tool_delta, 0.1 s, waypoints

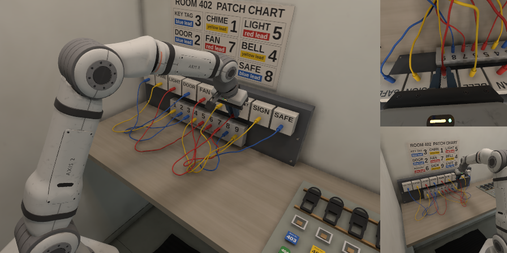R 165 432 779, 31 87 38, -78 0 63, 13. Camera 608, 1 53 85, 100 -2 0

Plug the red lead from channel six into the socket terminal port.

R497500503500499499488
